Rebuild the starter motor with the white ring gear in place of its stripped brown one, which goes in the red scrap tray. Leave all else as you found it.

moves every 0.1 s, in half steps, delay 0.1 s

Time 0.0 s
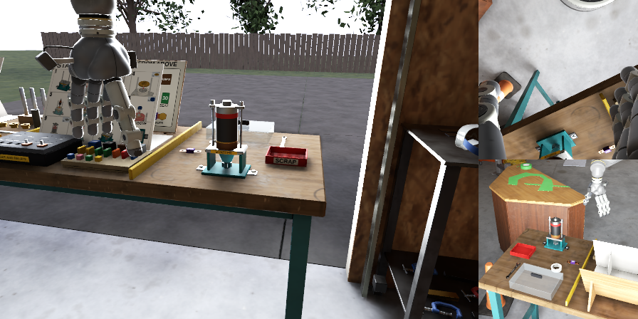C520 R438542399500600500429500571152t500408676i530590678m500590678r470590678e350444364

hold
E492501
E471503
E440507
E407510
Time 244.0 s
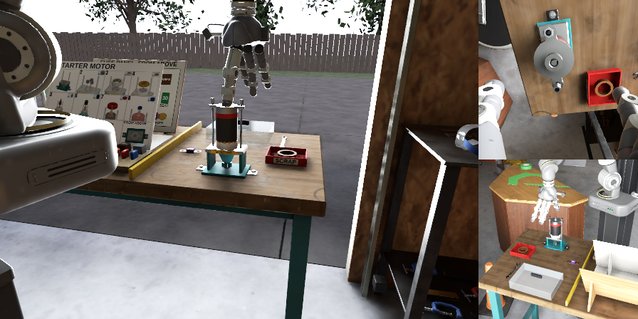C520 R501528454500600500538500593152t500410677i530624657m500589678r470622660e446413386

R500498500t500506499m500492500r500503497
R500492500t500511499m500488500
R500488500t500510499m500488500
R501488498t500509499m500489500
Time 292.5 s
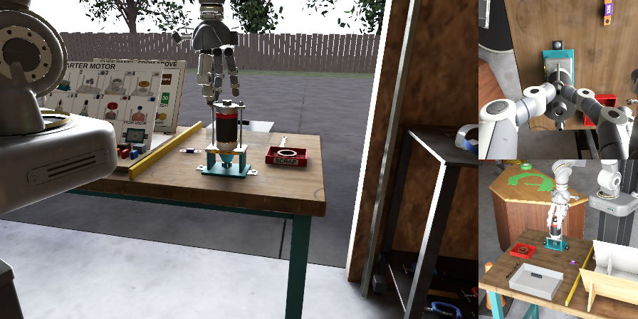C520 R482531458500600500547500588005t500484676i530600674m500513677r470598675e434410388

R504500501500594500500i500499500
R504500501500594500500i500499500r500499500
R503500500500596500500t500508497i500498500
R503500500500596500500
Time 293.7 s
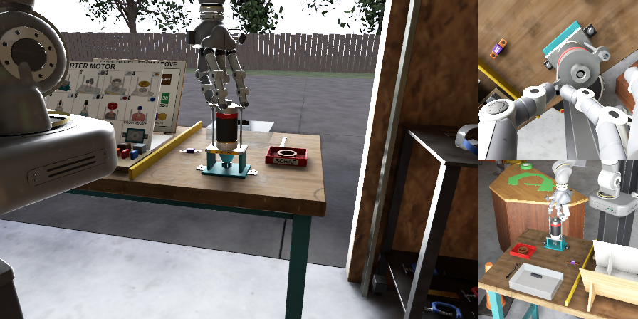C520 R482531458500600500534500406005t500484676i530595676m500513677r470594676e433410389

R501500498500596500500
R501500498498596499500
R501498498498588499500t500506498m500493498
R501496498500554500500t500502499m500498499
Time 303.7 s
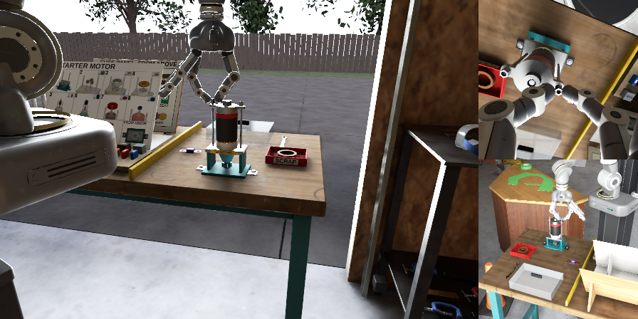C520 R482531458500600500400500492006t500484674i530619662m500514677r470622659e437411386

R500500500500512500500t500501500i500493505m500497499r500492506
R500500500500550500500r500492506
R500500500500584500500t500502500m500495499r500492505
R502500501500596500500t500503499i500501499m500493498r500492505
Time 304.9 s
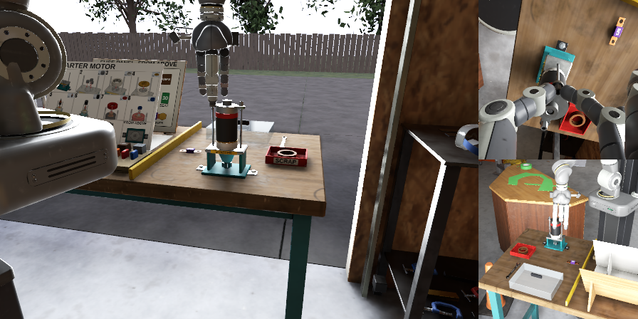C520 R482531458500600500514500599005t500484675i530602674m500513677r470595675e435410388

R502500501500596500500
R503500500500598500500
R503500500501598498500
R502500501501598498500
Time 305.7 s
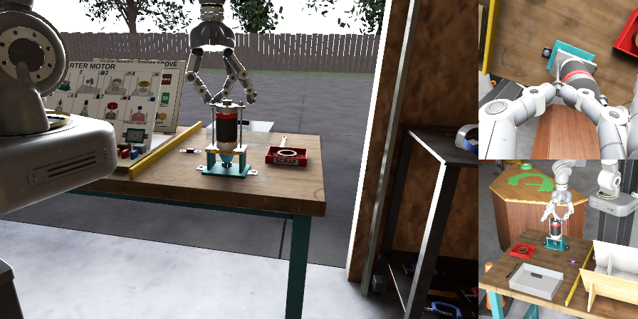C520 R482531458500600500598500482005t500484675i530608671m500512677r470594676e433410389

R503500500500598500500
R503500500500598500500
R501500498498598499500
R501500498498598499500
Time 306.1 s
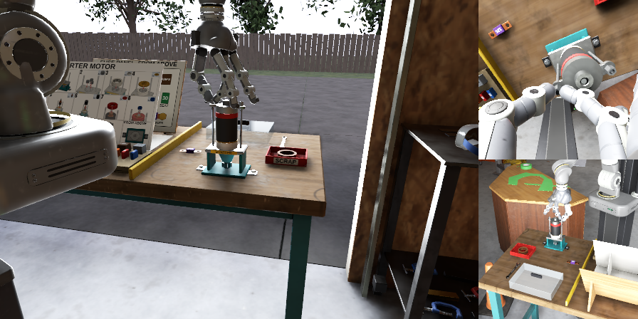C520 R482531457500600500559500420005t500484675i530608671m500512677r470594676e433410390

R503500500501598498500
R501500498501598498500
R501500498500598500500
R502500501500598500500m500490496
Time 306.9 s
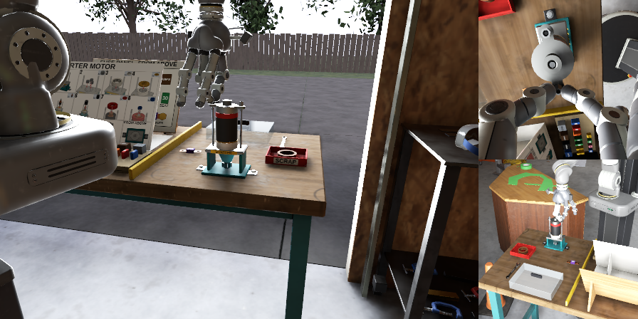C520 R482530457500600500463500407007t500484675i530608671m500514678r470594676e431410390

R500500500498406499500
R502500501500402500500i500502499m500503500r500504498
R500500500500402500500i500508494r500513494
R500500500499402502500t500499501i500511492m500502501r500520489
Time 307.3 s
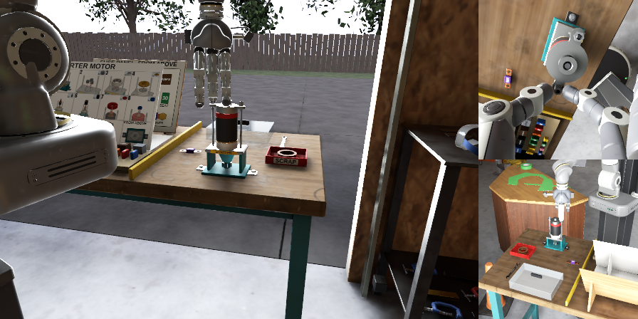C520 R483530457501600500536500407013t500481675i530609670m500517677r470599674e432410389

R500500500499402502500t500499501i500509494m500502501r500516490
R502500501500402500500t500499501r500514490
R500500500500402500500t500499500i500507494r500510492
R500500500500402500500i500508493r500509493
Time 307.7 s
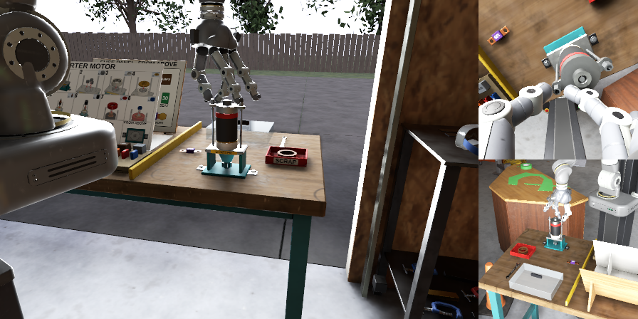C520 R482530458500600500590500457015t500480676i530618663m500517678r470619661e433410389

R502500501500402500500m500502501r500505497
R503500500500402500500m500503501
R500502500499402502500r500501500
R500500500499402502500
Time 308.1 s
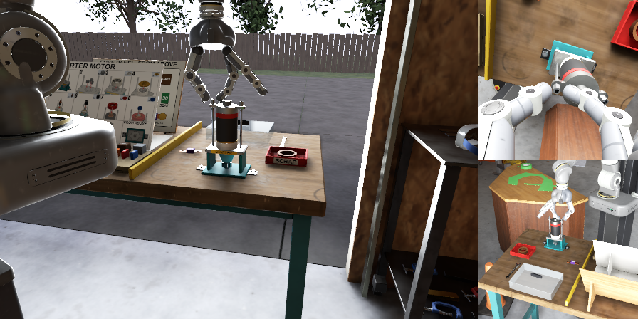C520 R483530458500600500595500531016t500479676i530624657m500519678r470624657e433410389

R499500502500402500500
R500500500500404500500r500501499
R498500499500404500500r500502498
R500500500500402500500
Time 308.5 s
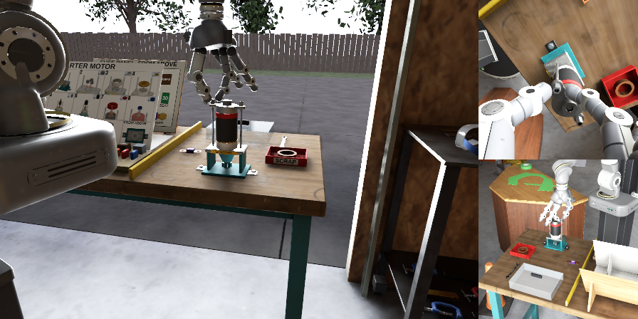C520 R483530458500600500548500588017t500479676i530624657m500519678r470623659e434410388

R499500502499402502500i500501499
R500500500499402502500r500503497e511500496
R500500500500402500500
R501500498500404500500
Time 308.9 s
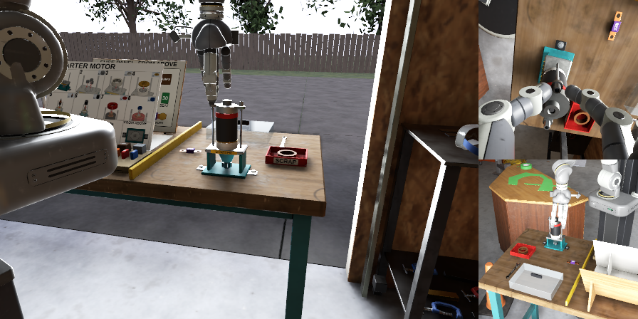C520 R482530458500600500484500599017t500479676i530625657m500519678r470622659e435410387

R497498500500402500500
R497500500500402500500
R501500498500402500500
R501500498500402500500t500505500m500495500r500502498
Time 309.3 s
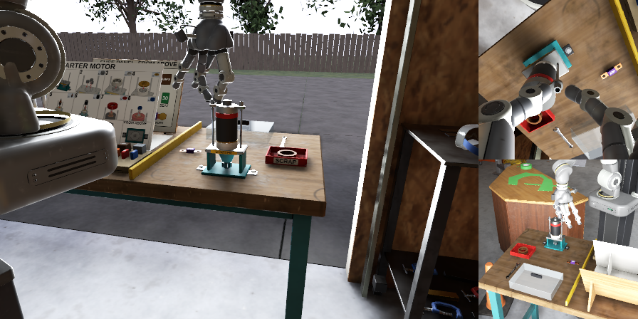C520 R482530458500600500420500560017t500479676i530625656m500519678r470622659e436410387

R503502500500402500500
R503506502500410500500t500503501m500495500
R502504501500446500500t500499500i500499501m500498499
R500502500500482500500t500502499i500496504m500493497r500501499
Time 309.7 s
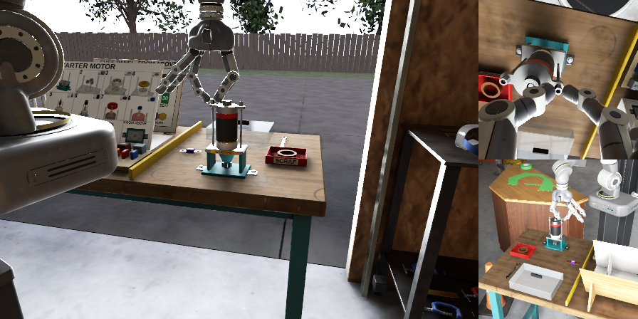C520 R482531458500600500400500493008t500484676i530625657m500515678r470621660e437410386

Rt500506497i500493506m500488495r500497502
Rt500507497i500493506m500488495r500493505
Rt500505498i500492506m500492497r500493506
R500500500500508500500t500503500i500492506m500496499
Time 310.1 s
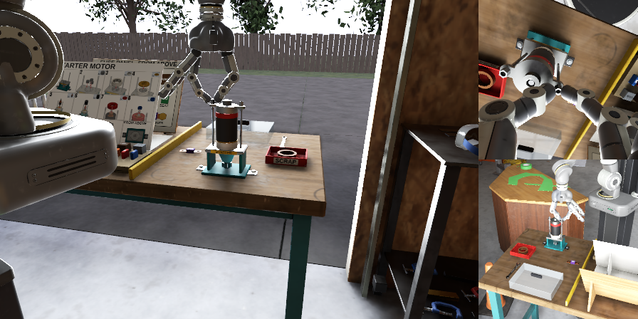C520 R482531458500600500400500492005t500485675i530618662m500513677r470612667e437410387

R500500500500542500500i500492506
R500500500500578500500t500503499i500492505
R500500500500596500500i500493504m500494498r500499501
R500502500500600500500t500504498i500494504m500492497r500497502
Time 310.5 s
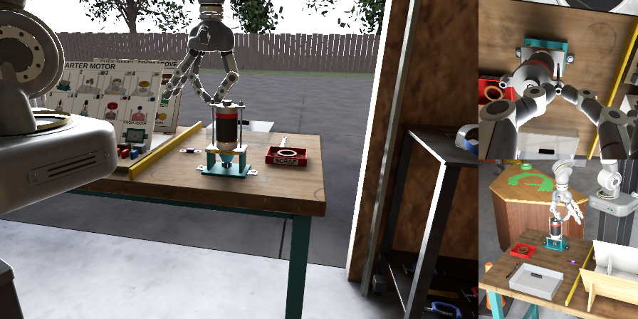C520 R482531458500600500409500542006t500485675i530607670m500514678r470611668e436410387

R500502503500598500500t500505498i500492504m500491496
R502500501500598500500t500507498i500493504m500489496
R502500501500598500500t500508497m500489495r500497502
R502500501500598500500i500495502m500488495r500497502
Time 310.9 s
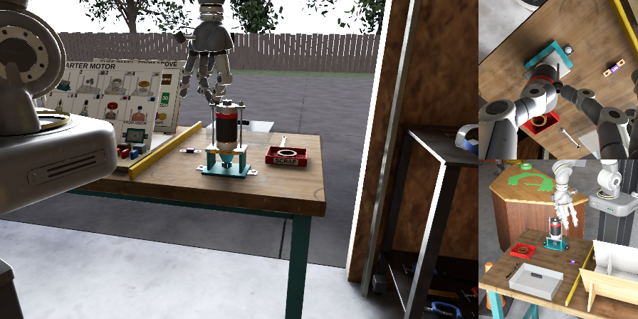C520 R482531458500600500463500593005t500485675i530600674m500513677r470608670e435410388

R502500501500598500500
R502500501500598500500
R502500501500596500500i500498501
R502500501501598498500
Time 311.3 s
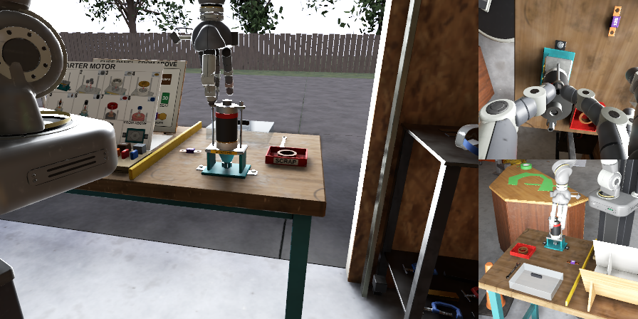C520 R482531458500600499537501593005t500485675i530595676m500513677r470606672e435410389

R502500501501598498500
R502500501500598500500
R502500501500598500500
R502500501500598500500
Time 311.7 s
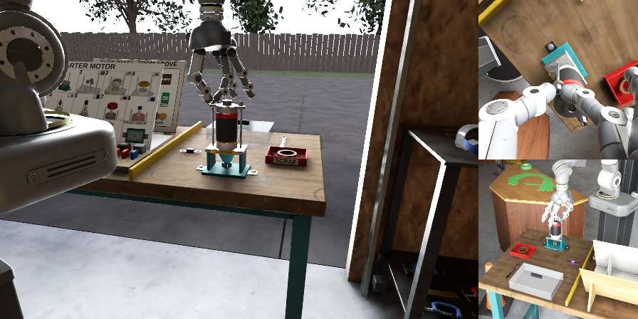C520 R482531458500600499587500550005t500484675i530594676m500512677r470605672e434410389

R502500501501598498500
R503500500501598498500
R503500500500596500500
R503500500500596500500
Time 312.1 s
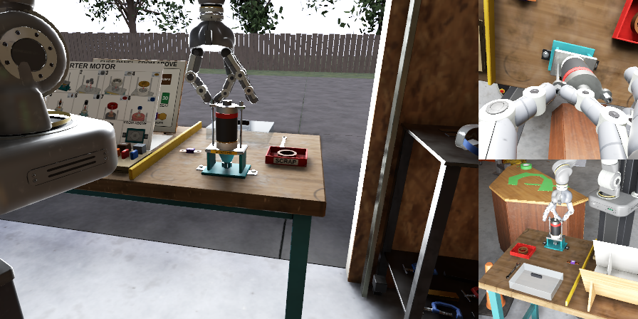C520 R482531458500600500597500477005t500484675i530594677m500512677r470605672e433410390

R503500500501598498500t500509496m500490496
R503500500501598498500
R503500500500598500500
R503500500500598500500
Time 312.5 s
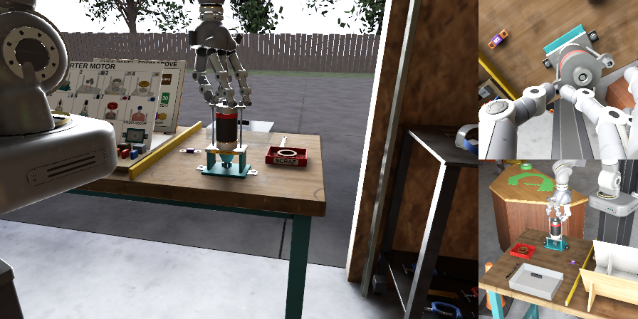C520 R482531458500600500555500417005t500485675i530594677m500513677r470605672e432410390

R503500500500598500500
R501500498500598500500
R501500498498598499500
R501498498498578499500t500505498m500494498
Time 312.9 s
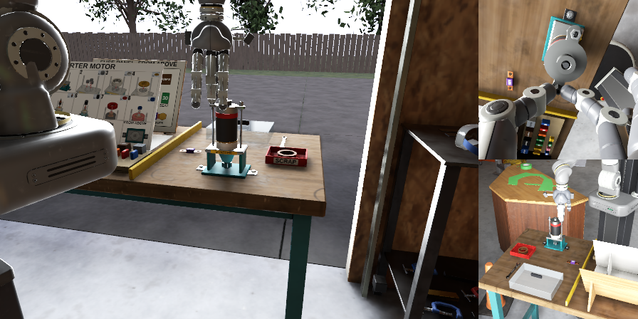C520 R482531458500600500473500404005t500485675i530594677m500513677r470605672e431410390

R501496498500540500500t500501500m500499500
R501494498500492500500t500499500m500501500
R501496498500442500500t500497500m500502500
R500498500500410500500t500496500m500503500
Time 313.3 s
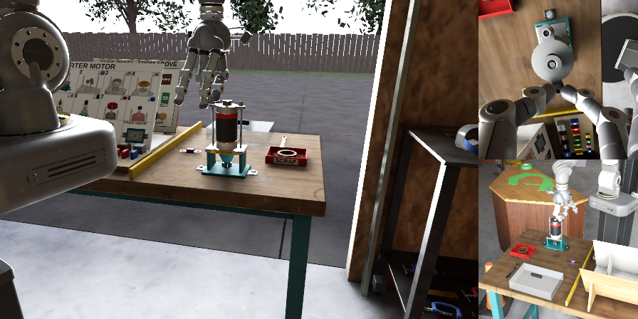C520 R482530458500600500467500405007t500484675i530594677m500514678r470605672e431410390

R502500501500400500500t500497500m500503500
R502500501500402500500i500507497r500504497
R500500500500402500500t500498500i500517491m500502500r500510493
R500500500500402500500i500523486r500515489
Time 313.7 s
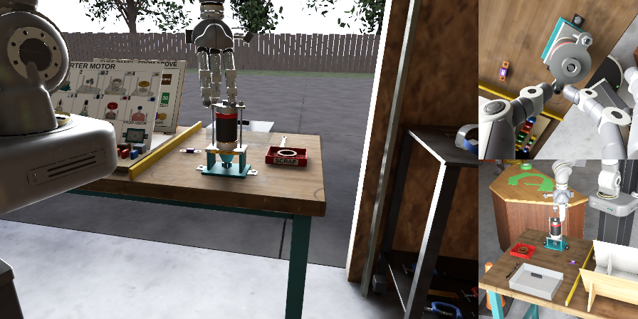C520 R483530458500600500549500413013t500481675i530601673m500517678r470609669e432410390

R500500500500402500500i500519487
R500500500500402500500i500513490m500501500r500509493
R500500500500402500500t500499501i500508493r500505495
R502500501500402500500
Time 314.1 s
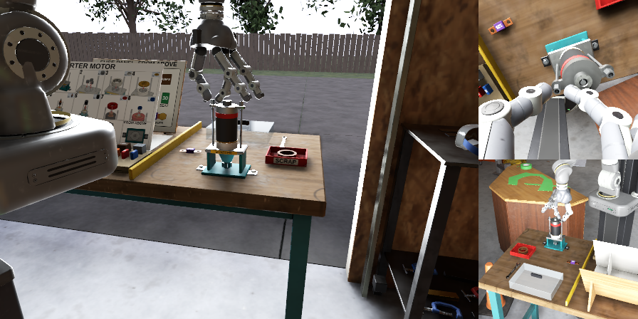C520 R482530458500600500592500462014t500479675i530620661m500517678r470621660e432410389

R502500501499402502500m500503501r500504496
R502502501499402502500r500503497
R500500500500402500500r500503497
R498500499500402500500
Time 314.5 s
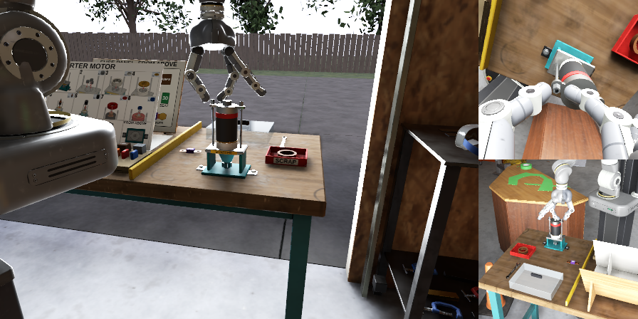C520 R483530458500600500589500545017t500479676i530624657m500519678r470619662e433410389

R500500500500404500500i500501500r500503497
R500500500500404500500r500503497
R500500500499402502500e511500493
R500500500499402502500
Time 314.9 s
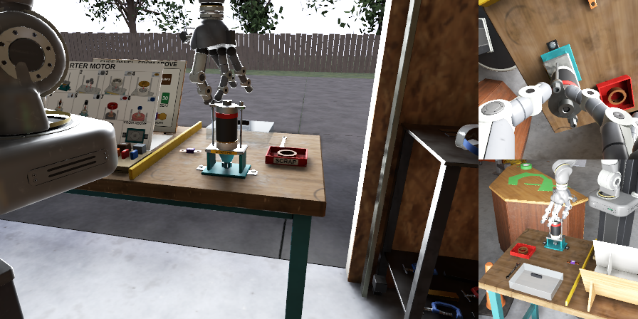C520 R482530458500600500543500590018t500479676i530625657m500519678r470616664e434410388

R500500500500402500500
R497500500500402500500r500506495
R498498499500402500500
R500500500500404500500
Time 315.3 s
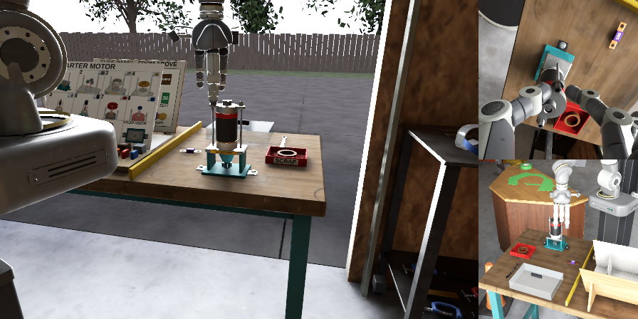C520 R482530458500600500469500595018t500479676i530625657m500519678r470616664e435410387

R500500500500404500500r500505496
R500500500500402500500r500505496
R500500500500402500500t500506500m500495500r500506494
R503502500500402500500t500505500r500504496
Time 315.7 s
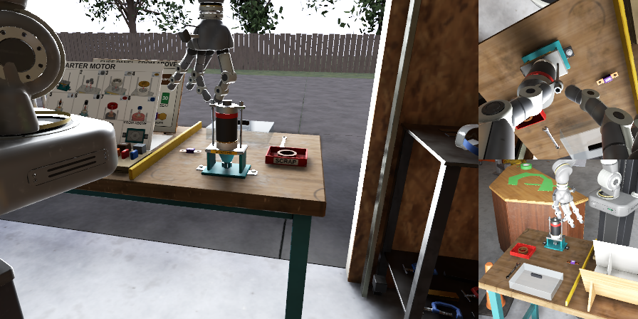C520 R482530458500600500408500539014t500481676i530625657m500519678r470621660e436410387

R504504501500404500500t500504500m500495500
R502504501500436500500t500500499m500498499
R500504500500476500500t500503498i500498502m500494497r500502498
Rt500504498i500494505m500492496r500498501
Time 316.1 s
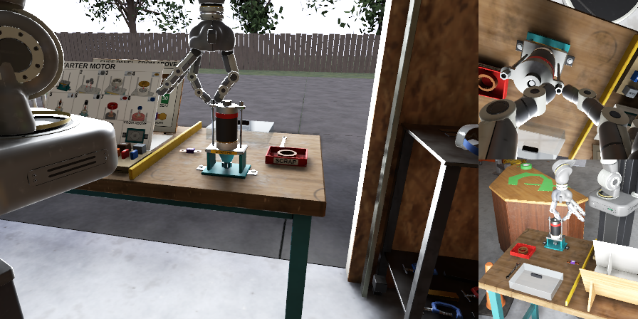C520 R482531458500600500400500492007t500484675i530624657m500515678r470620661e437410387

Rt500506498i500492507m500491497r500496503
R500500500t500504499i500492506m500494498r500495504
Rt500503500i500492506m500496499r500498502
hold
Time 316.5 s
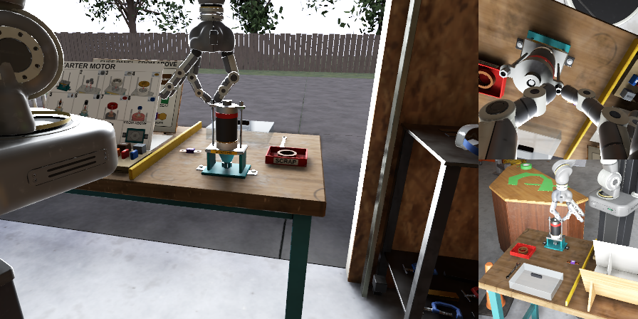C520 R482531458500600500400500492006t500485675i530616665m500514677r470612668e437410387

Rt500503499i500493505
hold
hold
hold
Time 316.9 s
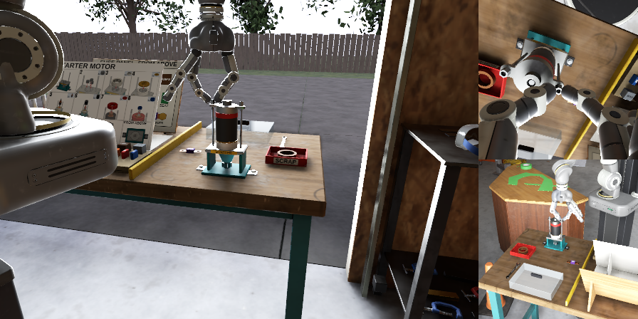C520 R482531458500600500400500492006t500485675i530608670m500514678r470612667e437410387

hold
hold
hold
R500500500500542500500
R500500500500584500500
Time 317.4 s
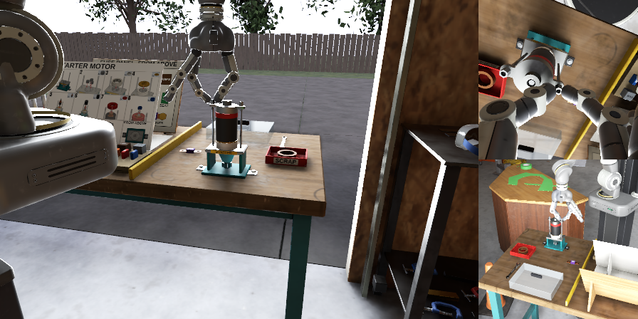C520 R482531458500600500400500505006t500485675i530607670m500514678r470612667e437410387

R499500502500598500500t500504499m500494498r500499501
R500500500500598500500t500505498i500498501m500492497r500498502
R500500500500598500500t500506498i500497501m500491497r500497502
R499500502500598500500t500507497i500497502m500490496r500497502
